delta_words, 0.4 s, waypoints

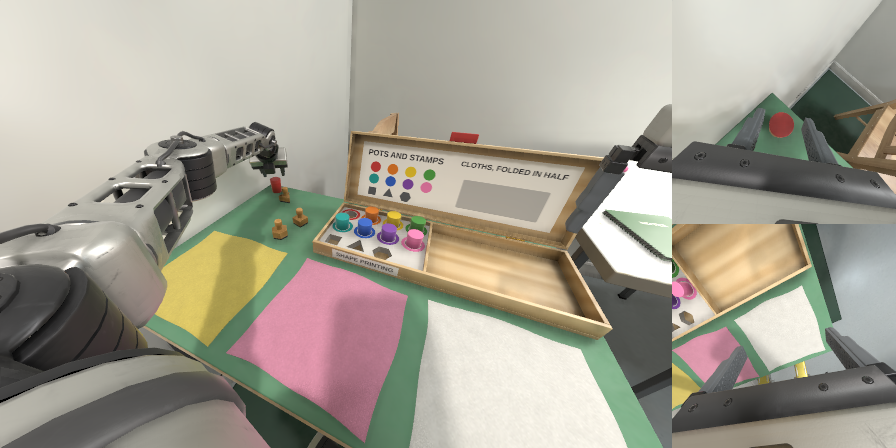R 332 152 180, 0 100 0, 81 0 -59, 110. L -223 324 759, -10 76 64, 99 0 16, 53. Base. Head 36 36. Camera 401, 0 59 81, 100 0 0

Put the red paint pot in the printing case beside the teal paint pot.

R near 1 L down 30 tipaway 1 B500500499 E500500
